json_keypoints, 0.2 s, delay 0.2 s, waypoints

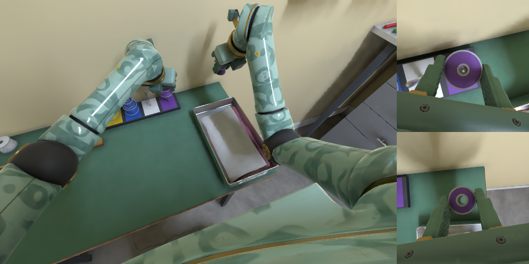R 591 -271 142, 50 6 -87, 13 -99 0, 34. L 629 -74 84, 45 -21 -87, -42 -91 1, 49. Base. Head -20 57. Camera 146 -24 524, 51 -19 -84, -35 -94 0
{"right": {"points": [531.2, -278.8, 246.3, 587.2, -244.5, 142.3, 594.3, -298.1, 142.4]}, "left": {"points": [575.0, -48.7, 188.6, 614.0, -105.7, 84.5, 643.3, -43.2, 84.1]}, "base": [0.0, 0.0, 0.000], "head": [-0.353, 1.001]}

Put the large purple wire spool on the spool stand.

{"right": {"points": [531.2, -279.1, 246.1, 589.5, -261.3, 142.3, 592.4, -281.1, 142.4]}, "left": {"points": [574.1, -47.8, 175.9, 615.9, -101.1, 72.5, 641.4, -47.8, 72.2]}, "base": [0.0, -0.2, 0.000], "head": [-0.354, 1.001]}
